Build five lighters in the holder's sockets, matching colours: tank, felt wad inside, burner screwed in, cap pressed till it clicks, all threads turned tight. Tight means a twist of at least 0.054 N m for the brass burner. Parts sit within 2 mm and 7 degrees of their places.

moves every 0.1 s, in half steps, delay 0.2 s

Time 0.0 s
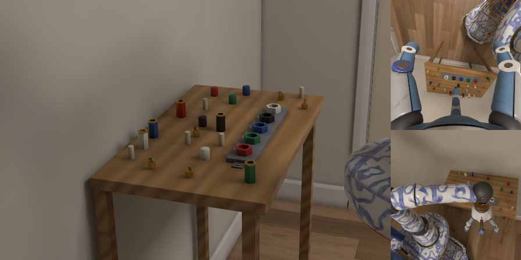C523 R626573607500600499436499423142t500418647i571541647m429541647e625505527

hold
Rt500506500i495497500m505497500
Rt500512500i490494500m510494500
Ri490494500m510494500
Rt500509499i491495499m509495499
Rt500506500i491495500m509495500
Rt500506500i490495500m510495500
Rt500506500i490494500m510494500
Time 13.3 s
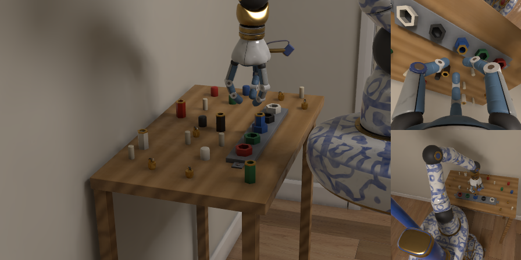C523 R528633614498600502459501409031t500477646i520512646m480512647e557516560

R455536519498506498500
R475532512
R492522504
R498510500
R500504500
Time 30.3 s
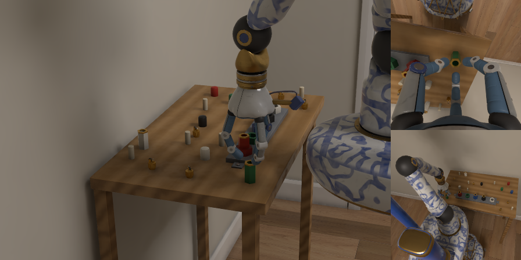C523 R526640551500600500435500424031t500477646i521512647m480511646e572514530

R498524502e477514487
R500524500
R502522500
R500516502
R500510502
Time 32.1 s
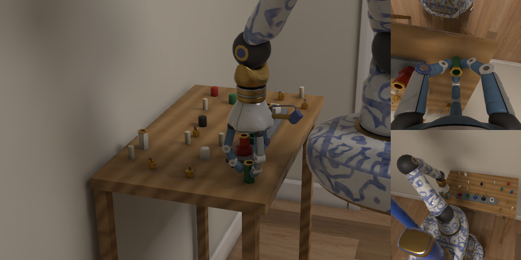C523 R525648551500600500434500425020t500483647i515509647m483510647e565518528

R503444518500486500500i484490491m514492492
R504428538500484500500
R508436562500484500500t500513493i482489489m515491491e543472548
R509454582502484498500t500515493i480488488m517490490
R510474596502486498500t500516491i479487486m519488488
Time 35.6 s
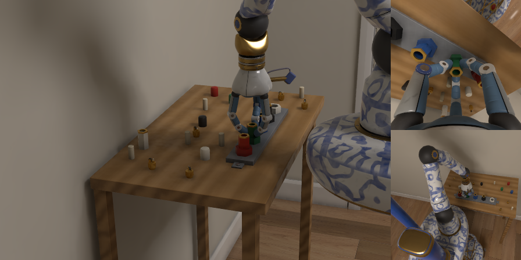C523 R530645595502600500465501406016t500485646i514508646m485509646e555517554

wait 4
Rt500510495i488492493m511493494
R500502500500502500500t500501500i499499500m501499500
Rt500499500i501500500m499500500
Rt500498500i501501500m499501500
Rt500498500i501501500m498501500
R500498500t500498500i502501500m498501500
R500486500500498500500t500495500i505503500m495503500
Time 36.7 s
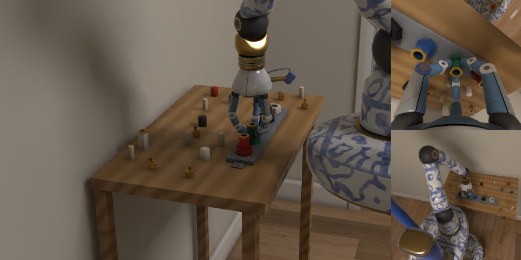C523 R530645595502600500464501407020t500483647i516509647m484509646e555517554

R498470500t500495500i504502500m496502500
R490454501500498500500m498501500
R474446502
R446462503500498500500
R422486503e459524484
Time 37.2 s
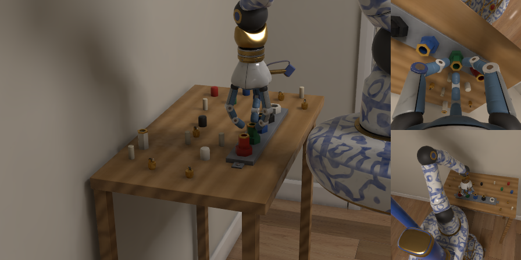C523 R529639595501600500466501406030t500477647i520511647m479512646e559515553

R408498504500498500500e441536486
R402500502e441540492
R402500504500498502500e444542497
R402502502498496502500e448544501
R400500504e448546507
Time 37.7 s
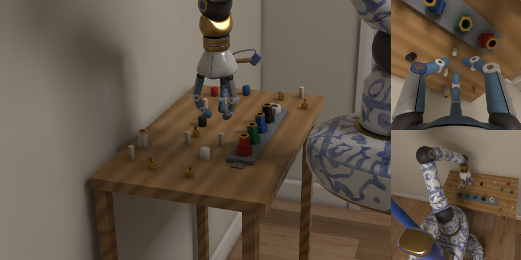C523 R508634596502600500467501406031t500477647i520511647m480512646e550521549

R400500504500498504500e450546509
R402502504500498504500e453550511
R404504504e453554517
R416514503498498504500e457552519
R436526502
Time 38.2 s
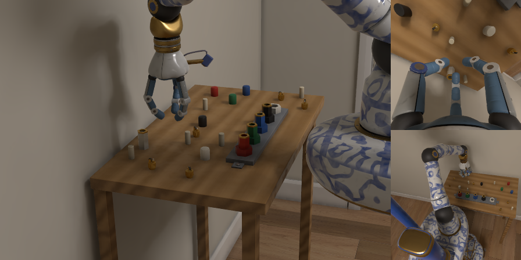C523 R481634597501600500469501405031t500477647i520511647m480512646e535534551

R464526502
R484522501
R496512500
R500504502
hold
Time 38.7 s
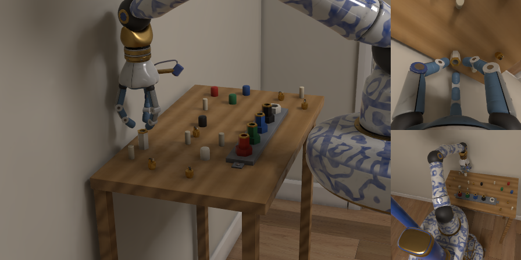C523 R466640598500600500470500405031t500477647i520511647m480512646e527546554

hold
hold
R500508500
R500518502
R500524502
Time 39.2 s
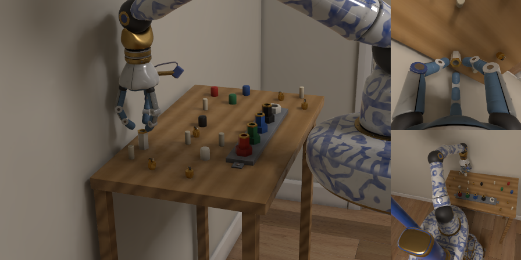C523 R466640598500600500470499405031t500477647i520511647m480512646e527546555

R502526500
R500522500
R500516500500502500500
R500510500
hold
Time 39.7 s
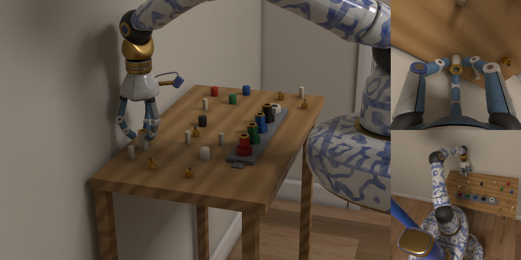C523 R466647598500600500470500405031t500477647i520511647m480512646e525548555

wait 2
R500500500t500505500i495497500m504498501
Rm509495501
Rt500505500i495497500m506497500
Rt500505500i495497499m505497499
Rt500503500i499500499m502499499
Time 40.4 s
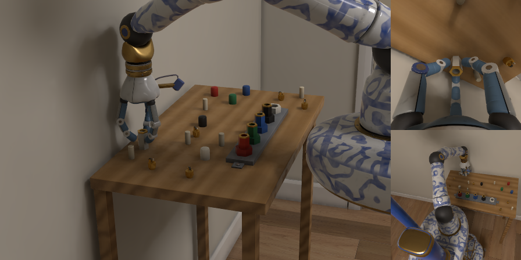C523 R466648598500600500469500405024t500480647i518510647m482510647e525549555

R502498502t500506497i491495495m510494495
R506484504t500512494i483491491m518490490
R514470507t500516491i477487486m523486485
R539464522502502500500i478488487
R566462538m522488486e530454500
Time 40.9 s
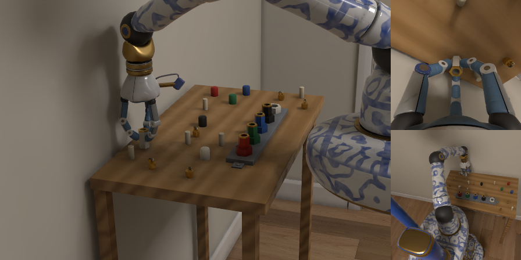C523 R467647598500600500469500405017t500483646i515508646m486508647e525548555

R583468545e535452508
R589480549e535454516
R591488553500502498500e531460522
R591490553e532464524
R593494550500502498500e532468526
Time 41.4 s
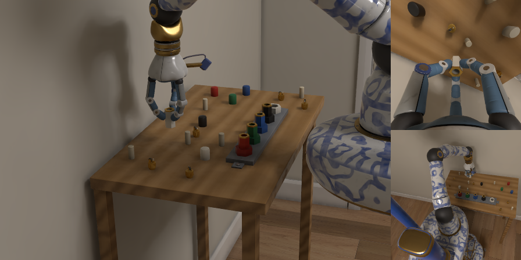C523 R484638608499600500468500405016t500484646i514508646m487508647e534536557

R593496550e530472528
R591498551e528476530
R593500552500502500500e526478532
R593500550
R591500551502502498500
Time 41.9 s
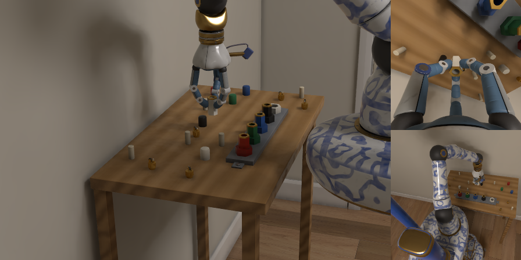C523 R510637622499600500467500406016t500484646i514508646m487508647e543527565

R591500551
R591502551500502498500
R583502545e518498537
R571502540
R550504527
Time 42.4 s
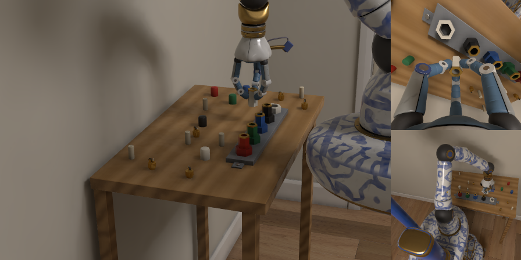C523 R536637636499600500465500406016t500484646i514508646m487508647e551522576

R529506516
R512504507
hold
hold
R500498500
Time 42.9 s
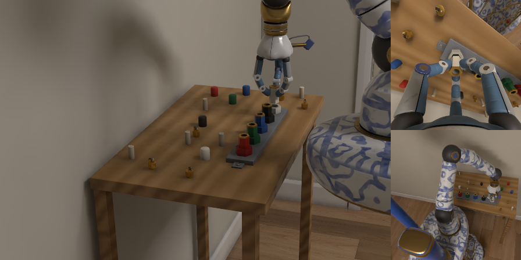C523 R548639643500600500465500406016t500484646i514508646m487508647e553522582

hold
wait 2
R500502500e506496506
R500508500500502502500e509496510
R500510500e509498510
R498510500502500502500
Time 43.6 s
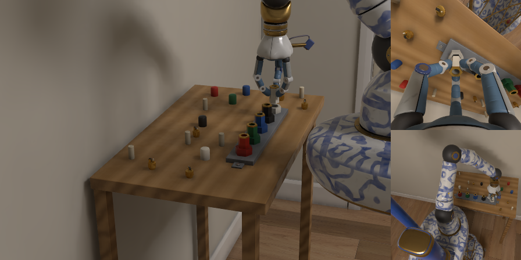C523 R548639643500600500465500406016t500484646i514508646m487508647e554522583

R500510500
R500510500
R500510500
R500510500e503502512
R500512500e505502514
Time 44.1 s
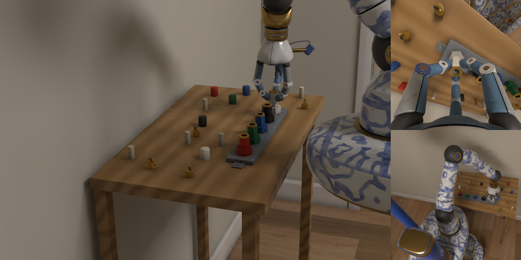C523 R547642643498600501465500406016t500484646i514508646m487508647e555522585

R500512500
R500510500
R500506500
R500502500
hold
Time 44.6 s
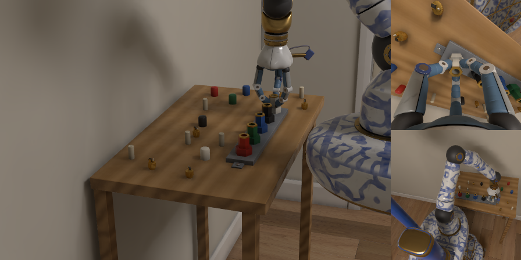C523 R547645643499600501465500406016t500484646i514508646m487508647e555523587

hold
Rt500511495i486492493m515492492e508498506
Rt500503499i497498499m504498499
Rt500499500i501500500m499500500
Rt500498500i501501500m499501500e510496507
Rt500498499i501501499m498501499
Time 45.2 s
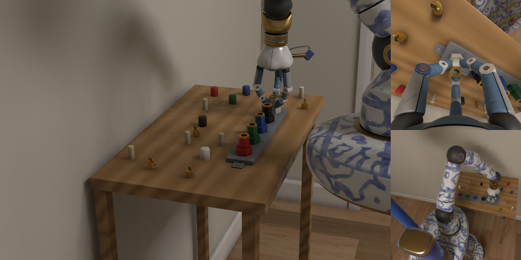C523 R547645643498600501464500407017t500484646i515508646m486508647e556523588

R500500500498502500500t500498499i502501499
R500490500498514500500t500495500i504502500m495503500
R500478502500528500500m495503500
R504466506500536500500t500497501m496502500
R511458513500536500500
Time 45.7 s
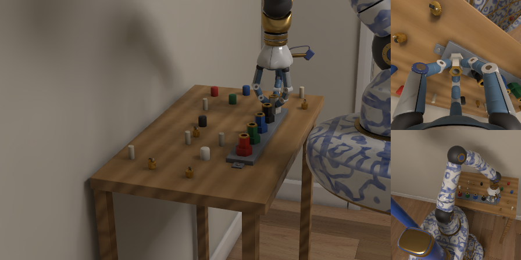C523 R547644643499600500460499408024t500480646i518510646m483509646e557522588

R524466533500536500500
R537478552502536500500
R544490561502536498500e490518527
R548498563502536498500e486526535
R548502567504536498500e490526541
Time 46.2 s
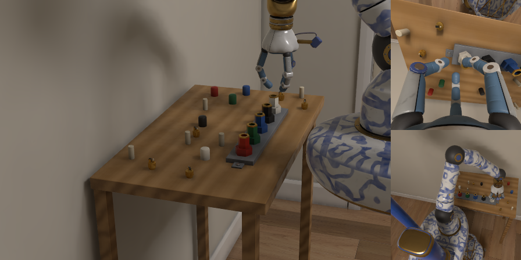C523 R551636648499600501434500425031t500477647i520511646m480512647e559521587

R548504567504536500500e495528544
R546510561504534500500
R542516558504534500500
R533524546504536500500
R524528533502534500500
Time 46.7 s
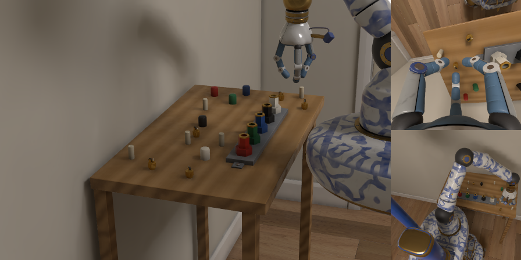C523 R566637668501600504411502455031t500477647i520511646m480511647e556528599

R511524515502520500500
R504518506502506500500
hold
R500502500
hold
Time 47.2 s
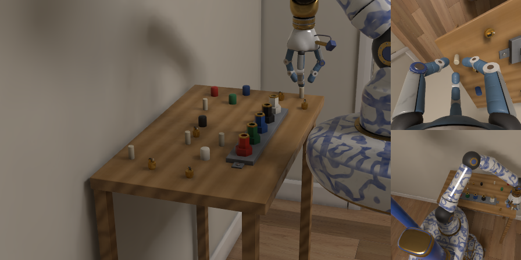C523 R571643675502600505403503476031t500477647i520511646m480511647e555535607

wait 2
R500504498t500504500i497498500m504498500
R498510498t500505498i494497498m506497498
R498514500t500502500i498499500m502499500
R500516500t500503499i497498499m503498499
R500514500t500508498i491495496m509495496
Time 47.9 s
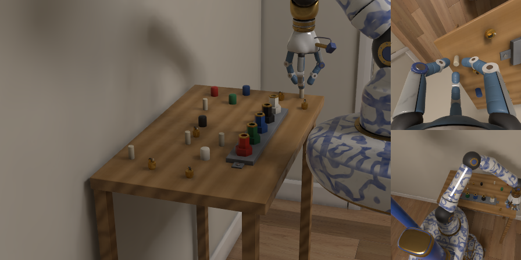C523 R571644675502600505403503476025t500479646i518510646m482510646e555536607

R500510500t500501500i499500500m501500500
R500506500t500505498i493496497m507496497
Rt500496502i505503503m495503503
Rm496502502
Rt500496502
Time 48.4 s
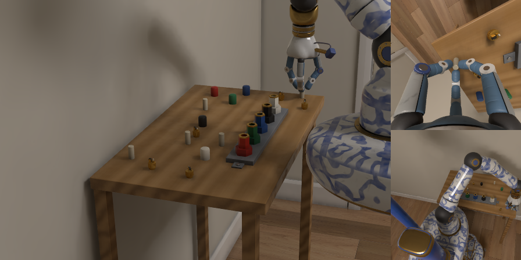C523 R571648675502600505403503476014t500484645i512507644m487507644e555537608

hold
hold
Rt500505500i496497500m504498500
hold
Rt500505500i495497500
Rt500505500i495498500m504498500
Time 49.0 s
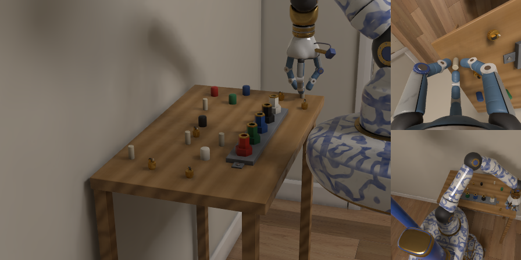C523 R571648675502600505403503476021t500482647i516509647m484509646e555537608

Rt500505500i495498500m504498500
R500498500t500501500i499500500m502499501
R498486498t500506497i491495495m508495496
R496468494t500512493i484490489m515491490e497486482
R487446481t500514492i482489488m517490488e496472462
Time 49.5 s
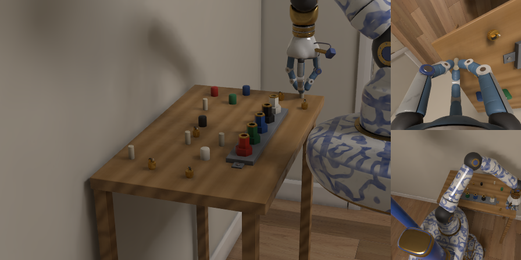C523 R571648675502600505403503476010t500488648i511507648m488507647e555537608

R474432464m516491489e497458444
R460444440t500514492i482489487m517490488e494456430
R447466425t500515491i480488486m519490487e491460424
R441484419e492468426
R441494417e492474432
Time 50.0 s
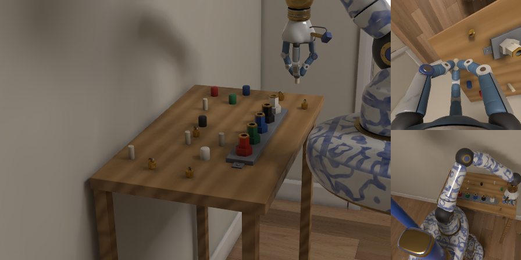C523 R565634667502600505403503476007t500489646i510506646m490506646e554528596

R447500423m519489487e494480440
R456500437e497486450
R467500456e498492466
R480500473e499496480
R491500489e500498492
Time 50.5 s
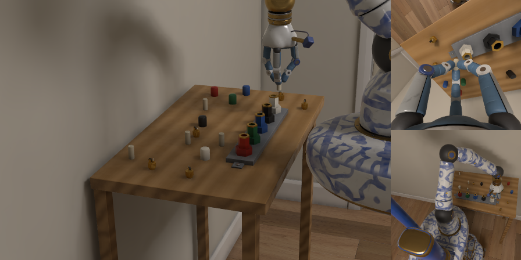C523 R550632646502600506403503476006t500489646i510506646m490506646e553521578

Re500500498
hold
hold
hold
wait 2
R500502500
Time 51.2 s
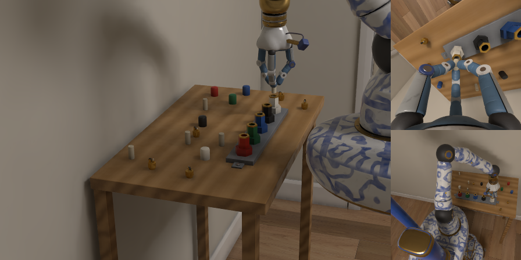C523 R548632643502600505403503476006t500489646i510506646m490506646e552521575

R500506498498500502500
R500510498
R500510500
R500510500498500500500
R500512500
R500512502
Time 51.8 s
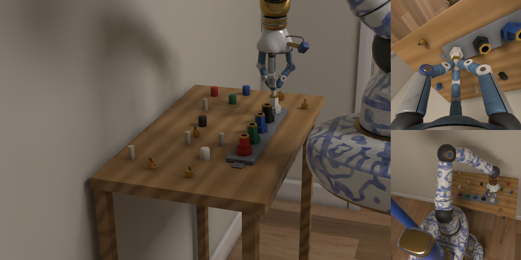C523 R548634642501600504403502476006t500489646i510506646m490506646e552521576

R500510500
R500510500
R500510500
R500510500
hold
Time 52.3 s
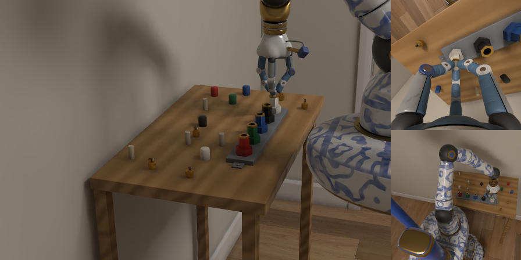C523 R548638642501600503403502476006t500489646i510506646m490506646e551523578

hold
R500500500
hold
Rt500511494i485490490m515492490
Rt500504498i495497497m505497497
R500500500500502500500t500499500i501500500m499500500
Rt500499500i501501500m499501500
Rt500498500i501501500m499501500
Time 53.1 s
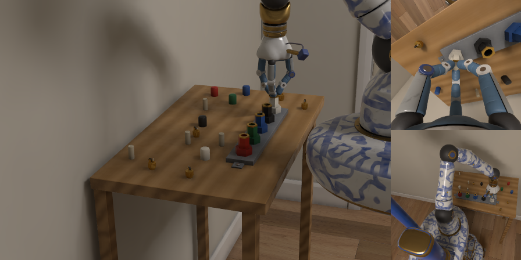C523 R548639642501600503403502476007t500489646i510506646m490506646e550523579

R500500500500498500500i502501500m499501500
Rt500495500i504503500m496502500
Ri505503500m496503500
R498498500t500496500m497502500
R492490502i502501500
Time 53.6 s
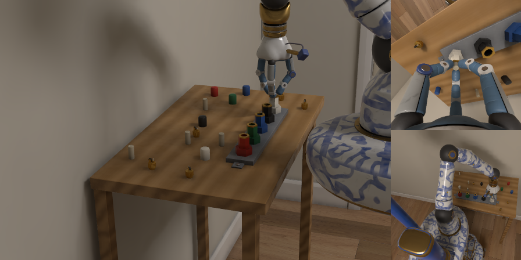C523 R548639642501600503403502476014t500485646i513507646m487508646e550523579

R478482507t500499500
R449484517
R419488527498500502500e462532504
R402494532
R398498534498500502500
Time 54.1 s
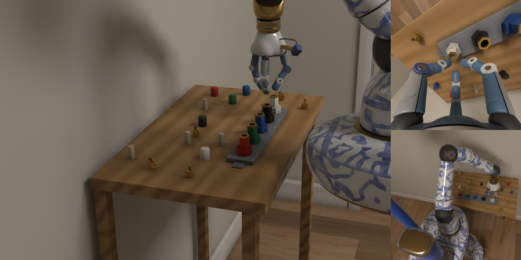C523 R542636644501600503403502476022t500481646i516510646m484510646e549524578

R398504536498500502500
R400510534498500502500e460558530
R410522529498500502500e464560530
R427532524498500504500e472556530
R455532517
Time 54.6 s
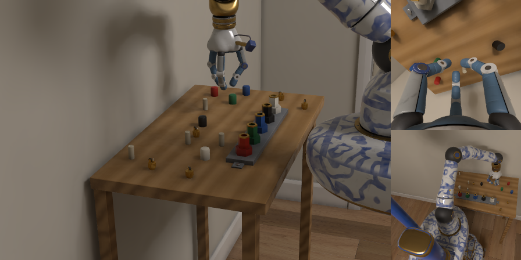C523 R514636654501600501403501476022t500481646i516510646m484510646e537538584

R481526509
R496514502
R500506500
hold
hold
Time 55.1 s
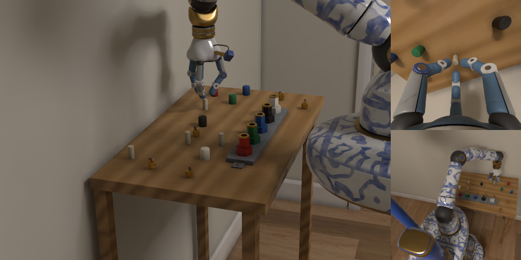C523 R503643657500600500403500476022t500481646i516510646m484510646e532548589

hold
R500504502
R500510502
R502514500
R502516500
R500514500
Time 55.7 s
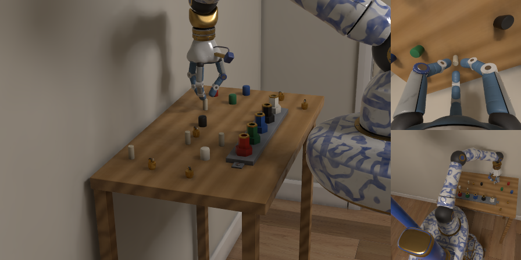C523 R503644658499600500403499476022t500481646i516510646m484510646e532549589

R500510500
R500506500
hold
hold
hold
